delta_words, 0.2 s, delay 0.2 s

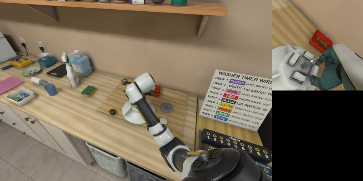R 48 510 530, 0 100 0, 23 0 97, 17, tips 15 24 124, 15 67 125, 7 45 63, -10 43 56, -22 42 51. Base. Head -35 40. Camera 1537, 0 65 76, 100 0 0

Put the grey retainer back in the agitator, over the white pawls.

R up 7 near 1 open 9t500494500i500509500m500499510r500498508l500498506 B500500500
